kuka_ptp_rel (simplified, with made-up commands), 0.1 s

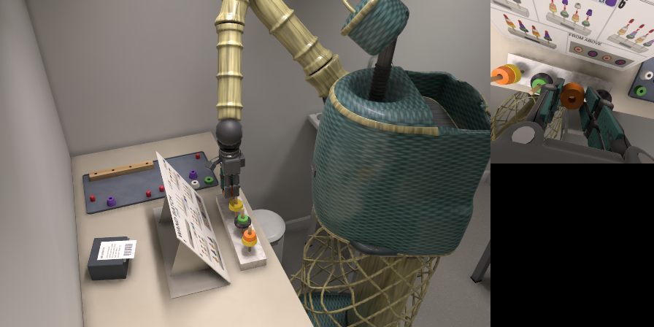R joints 139 18 37 138 -73 -37 74, 465 -62 1065, 0 0 -100, 25 -97 0, 39. Torso joints 765. Base. Camera 453 1080 2058, -3 -79 -61, -100 3 1

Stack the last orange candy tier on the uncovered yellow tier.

PTP_REL {A1 0.21, A2 0.01, A3 -0.28, A4 0.48, A5 -0.40, A6 0.31, A7 0.39}
GRIP(29.5)
